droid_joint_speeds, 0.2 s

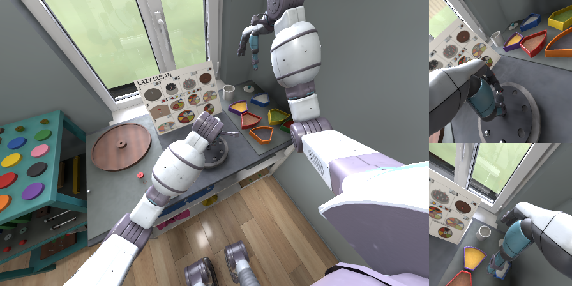R joints 68 32 -1 96 33 -99 4, 809 -437 323, -1 -1 -100, 100 0 -1, 119, tips 21 -14 152, 30 130 154, 6 130 155. L joints 54 6 -53 111 5 -91 35, 594 -179 81, 0 2 -100, -92 38 1, 3, tips 24 -41 133, 27 -73 136, 9 -55 86. Torso joints 437. Base. Head -22 56. Camera 202 -26 673, 51 -20 -83, -37 -93 0

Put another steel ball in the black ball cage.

[0.00, 0.00, -0.01, 0.01, 0.00, 0.00, 0.00, 0.00, 0.000, 0.000, 0.000, 0.000, 0.000, 0.000, 0.000, 0.000, 0.000, -0.09, -0.23, -0.12, -0.28, -0.38, 0.04, 0.30, 1.00, 0.000, 0.000, 0.000, 0.000, 0.000, 0.000, 0.000, 0.000, 0.000, 0.000, 0.000, 0.000, 0.00, 0.00, 0.00]
